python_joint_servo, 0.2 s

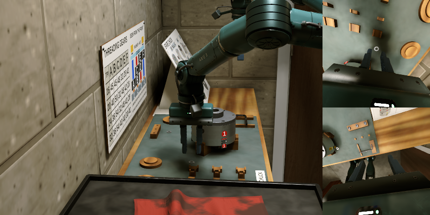R joints 127 66 -115 116 107 -91 47, 388 -294 230, 0 1 -100, 1 -100 -1, 66. L joints 104 18 -128 82 110 -61 144, 514 111 53, 0 0 -100, 100 1 0, 26. Torso joints 427. Base. Camera 406 1196 505, 16 -94 -30, -99 -16 -3
right.servo_j([2.217, 1.144, -2.009, 2.026, 1.875, -1.595, 0.821])
right.gripper.move(0.066)
left.servo_j([1.818, 0.323, -2.229, 1.435, 1.928, -1.057, 2.521])
left.gripper.move(0.026)
torso.move(0.427)
base.move(0.000, 0.000, 0.000)

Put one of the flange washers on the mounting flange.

right.servo_j([2.245, 1.246, -1.997, 2.009, 1.856, -1.684, 0.718])
left.servo_j([1.804, 0.321, -2.231, 1.426, 1.919, -1.047, 2.518])
